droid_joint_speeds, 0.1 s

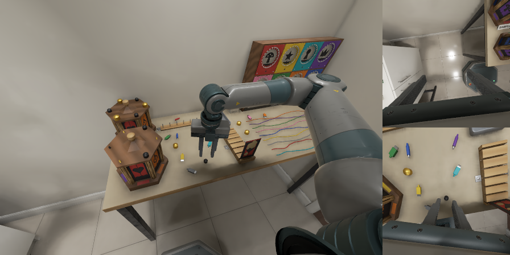R joints 92 44 -90 131 -88 90 -73, 452 -180 64, 0 0 -100, -34 -94 0, 36. L joints -7 118 19 100 119 -94 18, 458 536 295, 0 0 -100, 0 -100 0, 128. Torso joints 594. Base. Head -16 42. Camera 134 -22 526, 71 -21 -67, -27 -96 0

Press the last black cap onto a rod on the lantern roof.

[-0.12, -0.01, -0.11, -0.01, -0.20, -0.09, 0.00, 0.72, 0.00, 0.00, 0.00, 0.00, 0.00, 0.00, 0.00, 0.00, 0.002, 0.000, 0.000, 0.00, 0.00, 0.00]
